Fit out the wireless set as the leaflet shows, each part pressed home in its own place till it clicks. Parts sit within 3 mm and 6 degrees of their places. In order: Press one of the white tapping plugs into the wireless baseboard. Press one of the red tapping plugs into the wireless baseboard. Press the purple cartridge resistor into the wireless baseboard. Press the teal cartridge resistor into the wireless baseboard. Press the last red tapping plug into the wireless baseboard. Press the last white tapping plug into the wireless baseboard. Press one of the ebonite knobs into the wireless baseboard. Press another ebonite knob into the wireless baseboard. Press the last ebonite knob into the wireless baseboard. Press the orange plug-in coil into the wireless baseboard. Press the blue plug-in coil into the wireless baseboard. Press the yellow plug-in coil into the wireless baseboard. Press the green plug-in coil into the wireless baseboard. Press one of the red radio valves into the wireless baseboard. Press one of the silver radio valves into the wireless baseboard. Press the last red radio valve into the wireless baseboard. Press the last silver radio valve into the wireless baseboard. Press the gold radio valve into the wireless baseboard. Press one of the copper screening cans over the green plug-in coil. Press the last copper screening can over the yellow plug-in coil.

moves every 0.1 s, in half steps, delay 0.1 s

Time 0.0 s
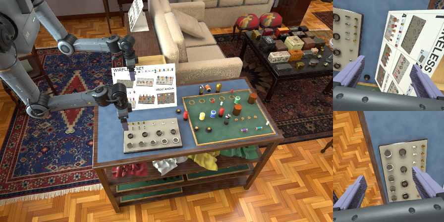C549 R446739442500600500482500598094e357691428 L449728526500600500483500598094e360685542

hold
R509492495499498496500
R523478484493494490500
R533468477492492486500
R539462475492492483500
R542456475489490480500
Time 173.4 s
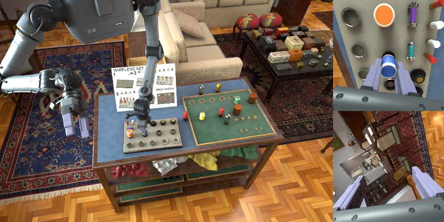C549 R422669369523547415514585551094e324666434 L467784461501600500513500599029e483699545

L500512500
L500514500
L500514500
L500512500
hold
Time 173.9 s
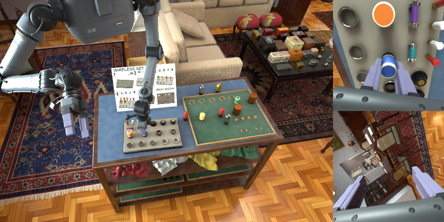C549 R423669369524547415514585551094e324666434 L467786461501600500513500599029e482699544

hold
L500504500
L500498500
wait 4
L500498500500500500515
hold
hold
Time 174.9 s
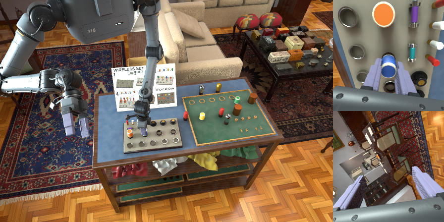C549 R422669369523547415514585551094e324666434 L467786461501600500513500599029e482699544

hold
hold
hold
hold
hold
L504470502
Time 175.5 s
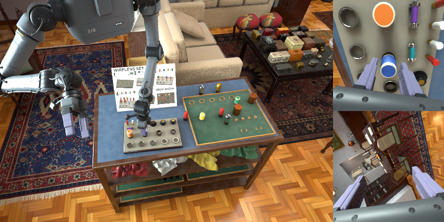C549 R422669369523547415514585551094e324666434 L467786461501600500513500599044e482699544

L513440505500496500500
L543440517500490500500
L575456528500486500500
L593474536500484500500
L598488538500484500500
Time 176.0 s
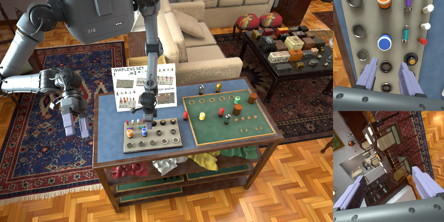C549 R423669369524547415514585551094e324666434 L479773465501600499505501600044e481698553

L599498539501484499500
L600504538501482499500e492498512
L600506538500482500500e494500503
L602508539500482500500e493500495
L599508539500484500500
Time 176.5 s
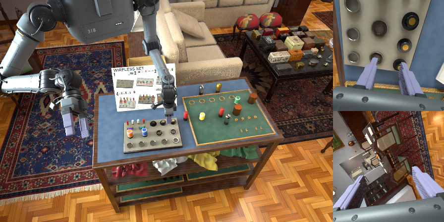C549 R423669369524547415514585551094e324666434 L507773476500600500488500599044e478698558

L598506538500484500500
L599506536501482499500
L602506537501482499500
L600508538500482500500
L598508538500484500500
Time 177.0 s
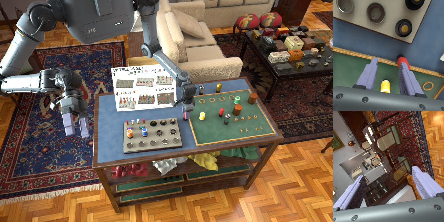C549 R423669369523547415514585551094e324666434 L535776486500600500472500596044e478698553

L593510536501484499500
L588512533501486499500
L572514528500488500500
L556514522499490499500
L531518513e531496501
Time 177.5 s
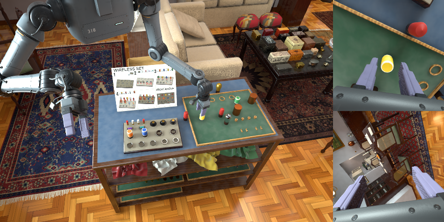C549 R423669369523547415514585551094e324666434 L559779495500600500459500591044e490698545

L514522506501498499500
L503514503
hold
hold
hold
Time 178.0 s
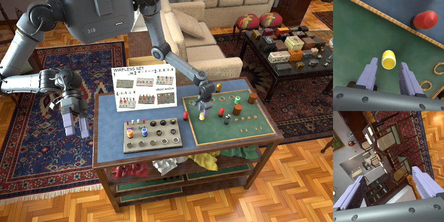C549 R422669369523547415514585551094e324666434 L560782496500600500458500591044e493697546

L499518499
L497534500499498501500
L500534500
L501526499
L500514500
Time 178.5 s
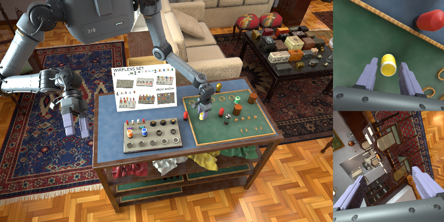C549 R422669369523547415514585551094e324666434 L560789496499600500457500590044e495697545

hold
hold
hold
L500500500500500500494
hold
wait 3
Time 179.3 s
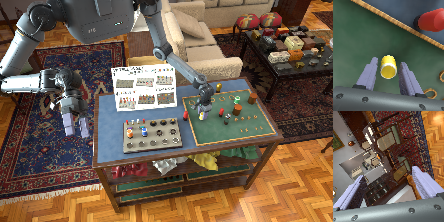C549 R422669369523547415514585551094e324666434 L560790496500600500457500590042e496697545

L500500500500500500494
hold
L500500500500500500494
hold
L500500500500500500494
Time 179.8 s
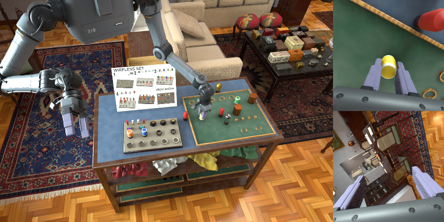C549 R422669369523547415514585551094e324666434 L560790496500600500457500590029e496697545

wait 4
L500480500
L500460500
L500444500
L500442500
L500462500
